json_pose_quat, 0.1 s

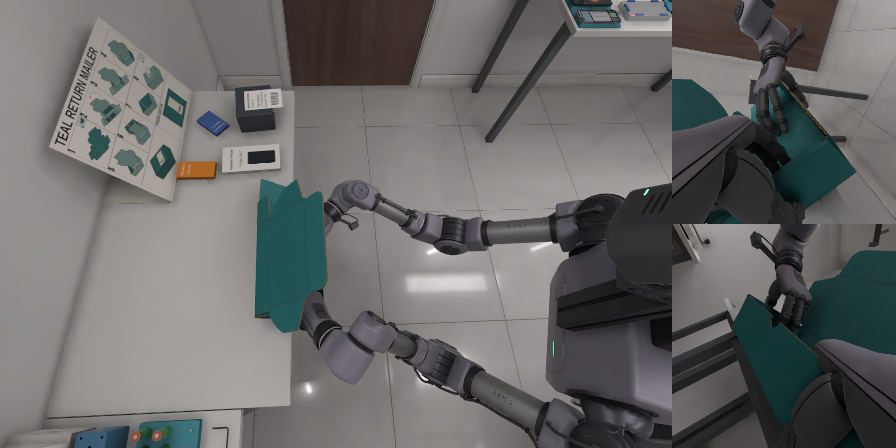R 698 -18 783, 54 59 -60, -6 74 68, 96, tips 16 -8 124, 26 106 124, 5 106 126, -16 106 122, -39 101 104. L 645 136 840, 67 17 -72, -33 94 -8, 38, tips 15 -22 125, 23 -75 126, 5 -74 126, -11 -40 62, -27 -38 59. Base. Camera 528 241 1667, 9 -39 -91, -95 -30 3
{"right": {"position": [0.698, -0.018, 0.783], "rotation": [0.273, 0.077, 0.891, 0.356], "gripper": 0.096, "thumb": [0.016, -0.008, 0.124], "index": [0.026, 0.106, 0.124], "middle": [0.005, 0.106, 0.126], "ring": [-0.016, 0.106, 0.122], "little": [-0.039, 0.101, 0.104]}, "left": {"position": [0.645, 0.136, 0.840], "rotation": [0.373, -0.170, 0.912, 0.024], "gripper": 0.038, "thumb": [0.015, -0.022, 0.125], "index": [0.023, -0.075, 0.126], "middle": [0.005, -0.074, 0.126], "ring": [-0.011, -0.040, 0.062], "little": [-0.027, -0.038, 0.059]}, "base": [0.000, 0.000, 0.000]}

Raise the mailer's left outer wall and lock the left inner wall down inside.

{"right": {"position": [0.704, -0.013, 0.768], "rotation": [0.262, 0.079, 0.891, 0.363], "gripper": 0.084, "thumb": [0.015, -0.008, 0.124], "middle": [0.004, 0.088, 0.127], "ring": [-0.016, 0.106, 0.121], "little": [-0.040, 0.102, 0.103]}, "left": {"position": [0.649, 0.142, 0.833], "rotation": [0.366, -0.171, 0.915, 0.022], "gripper": 0.033, "thumb": [0.015, -0.027, 0.125], "index": [0.023, -0.075, 0.125], "middle": [0.005, -0.073, 0.126], "ring": [-0.011, -0.040, 0.066]}}
